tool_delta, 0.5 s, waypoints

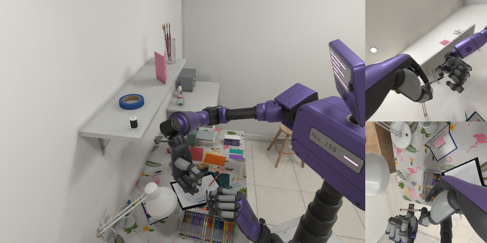R 73 875 773, 66 20 -72, -24 97 5, 12, tips 29 56 196, 30 110 199, 11 77 127, -17 69 112, -38 70 99. L 100 866 687, -95 10 31, 4 98 -18, 0, tips 30 -67 196, 32 -92 197, 12 -79 109, -18 -75 98, -39 -74 89. Camera 1149, -1 54 84, 100 1 0

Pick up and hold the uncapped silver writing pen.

R495551398465510521499t500500500i500499500m500500502r500501504l500499504 L500500500t501494497i501506497m500500500r500499500l501501501
